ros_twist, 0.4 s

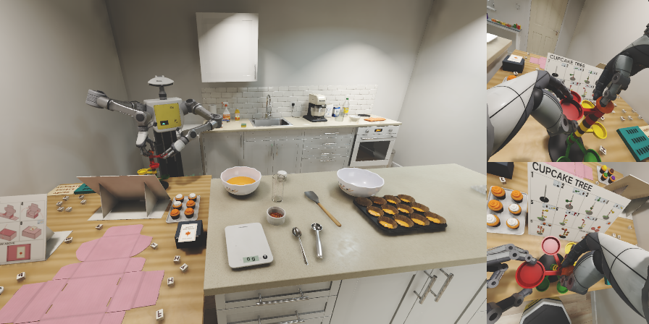R 618 -275 284, -20 40 -89, 45 -77 -45, 22, tips 16 33 133, 25 64 133, 10 77 135, -11 47 60. L 650 -199 255, -35 -75 -57, -90 44 -1, 47, tips 13 -19 134, 27 -79 135, 8 -85 136, -11 -47 60. Base. Camera 2029 -486 779, -75 51 -41, 57 82 -1

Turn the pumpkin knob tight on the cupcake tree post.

right_twist: {linear: {x: -0.002, y: 0.000, z: -0.001}, angular: {x: 0.00, y: 0.00, z: -0.12}}
right_gripper: {position: 0.007}
right_thumb: {thumb_x: -0.002, thumb_y: -0.006, thumb_z: 0.004}
right_index: {index_x: 0.001, index_y: 0.006, index_z: 0.002}
right_middle: {middle_x: 0.002, middle_y: 0.002, middle_z: 0.002}
right_ring: {ring_x: 0.000, ring_y: 0.000, ring_z: 0.000}
left_twist: {linear: {x: -0.001, y: -0.001, z: 0.000}, angular: {x: 0.00, y: 0.00, z: 0.00}}
left_gripper: {position: 0.032}
left_thumb: {thumb_x: 0.000, thumb_y: 0.000, thumb_z: 0.000}
left_index: {index_x: 0.000, index_y: 0.004, index_z: 0.000}
left_middle: {middle_x: 0.000, middle_y: 0.000, middle_z: 0.000}
left_ring: {ring_x: 0.000, ring_y: 0.000, ring_z: 0.000}
cmd_vel: {linear: {x: 0.000, y: 0.000}, angular: {z: 0.000}}
